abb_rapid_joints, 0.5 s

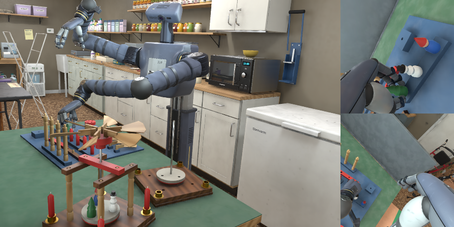R joints 114 56 -69 114 88 -102 57, 462 -229 412, 0 0 -100, 100 0 0, 96, tips 15 -12 123, 21 106 124, 4 106 125, -13 107 122, -28 104 102. L joints 73 -6 -92 75 31 -87 60, 562 -110 44, 12 36 -93, -95 31 0, 13, tips 15 -32 124, 25 -62 127, 6 -59 125, -10 -40 63, -21 -40 57. Torso joints 697. Base. Camera 1237 1057 466, -74 -63 -24, -66 75 5
T_ROB_R: MoveAbsJ [114.2,55.7,-69.1,114.3,87.7,-102.3,57.1], vmax, fine, tool0;
T_ROB_R: g_MoveTo 96.0;
T_ROB_R: Set_thumb [15.0,-12.0,123.1];
T_ROB_R: Set_index [21.1,105.7,124.2];
T_ROB_R: Set_middle [4.0,106.3,125.3];
T_ROB_R: Set_ring [-12.5,106.7,121.6];
T_ROB_R: Set_little [-28.1,104.4,102.2];
T_ROB_L: MoveAbsJ [73.0,-6.4,-92.2,74.6,31.4,-87.0,59.6], vmax, fine, tool0;
T_ROB_L: g_MoveTo 13.4;
T_ROB_L: Set_thumb [14.7,-31.8,123.8];
T_ROB_L: Set_index [25.2,-61.8,126.6];
T_ROB_L: Set_middle [5.7,-58.7,124.6];
T_ROB_L: Set_ring [-9.9,-40.1,63.3];
T_ROB_L: Set_little [-21.1,-39.6,56.8];
Set_torso [696.9];
Set_base [0.0,0.0,0.0];

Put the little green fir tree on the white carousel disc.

T_ROB_R: MoveAbsJ [114.4,55.5,-69.1,114.2,87.7,-102.4,57.1], vmax, fine, tool0;
T_ROB_L: MoveAbsJ [78.8,4.3,-86.4,87.8,36.4,-96.4,59.7], vmax, fine, tool0;
T_ROB_L: g_MoveTo 0.5;
T_ROB_L: Set_thumb [15.5,-39.0,121.9];
T_ROB_L: Set_index [22.7,-52.4,123.5];
T_ROB_L: Set_middle [5.7,-56.2,123.4];
T_ROB_L: Set_ring [-9.8,-40.5,58.2];
T_ROB_L: Set_little [-20.8,-39.5,53.3];
Set_torso [695.7];
